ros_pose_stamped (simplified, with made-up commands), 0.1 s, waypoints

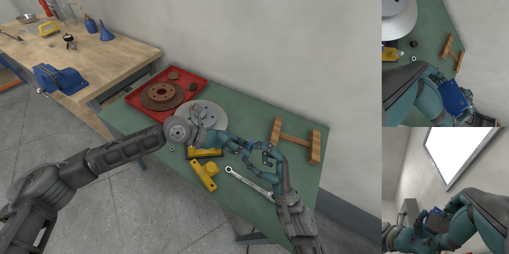R 467 -161 203, 52 85 3, 59 -39 71, 35, tips 16 21 124, 23 71 125, 6 71 125, -10 43 56. L 480 -146 207, -47 -88 1, -63 35 69, 81, tips 15 1 125, 24 -95 126, 6 -95 125, -10 -40 66. Base. Camera 234 5 623, 61 4 -79, 7 -100 0
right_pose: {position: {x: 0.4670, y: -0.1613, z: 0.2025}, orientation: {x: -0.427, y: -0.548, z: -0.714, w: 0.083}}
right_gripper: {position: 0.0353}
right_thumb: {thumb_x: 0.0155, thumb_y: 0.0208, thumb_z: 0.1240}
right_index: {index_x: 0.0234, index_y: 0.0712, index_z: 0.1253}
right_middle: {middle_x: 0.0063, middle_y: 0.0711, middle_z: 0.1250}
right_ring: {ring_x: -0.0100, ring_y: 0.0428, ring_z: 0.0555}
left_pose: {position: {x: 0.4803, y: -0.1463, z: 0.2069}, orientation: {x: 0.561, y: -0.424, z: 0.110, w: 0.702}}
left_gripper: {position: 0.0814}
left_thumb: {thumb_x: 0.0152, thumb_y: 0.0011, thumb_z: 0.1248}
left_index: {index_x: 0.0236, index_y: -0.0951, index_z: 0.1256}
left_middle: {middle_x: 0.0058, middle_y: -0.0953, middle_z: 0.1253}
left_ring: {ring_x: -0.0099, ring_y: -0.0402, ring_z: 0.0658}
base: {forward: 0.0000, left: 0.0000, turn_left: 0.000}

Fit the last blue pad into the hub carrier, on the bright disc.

right_pose: {position: {x: 0.4672, y: -0.1614, z: 0.2031}, orientation: {x: -0.429, y: -0.550, z: -0.712, w: 0.080}}
right_gripper: {position: 0.0211}
right_thumb: {thumb_x: 0.0186, thumb_y: 0.0469, thumb_z: 0.1163}
right_index: {index_x: 0.0226, index_y: 0.0578, index_z: 0.1220}
right_middle: {middle_x: 0.0060, middle_y: 0.0600, middle_z: 0.1216}
right_ring: {ring_x: -0.0100, ring_y: 0.0428, ring_z: 0.0554}
left_pose: {position: {x: 0.4809, y: -0.1463, z: 0.2070}, orientation: {x: 0.561, y: -0.424, z: 0.110, w: 0.702}}
left_gripper: {position: 0.0617}
left_thumb: {thumb_x: 0.0156, thumb_y: -0.0148, thumb_z: 0.1252}
left_index: {index_x: 0.0232, index_y: -0.0858, index_z: 0.1264}
left_middle: {middle_x: 0.0065, middle_y: -0.0848, middle_z: 0.1249}
left_ring: {ring_x: -0.0099, ring_y: -0.0402, ring_z: 0.0638}
base: {forward: 0.0002, left: 0.0003, turn_left: 0.000}
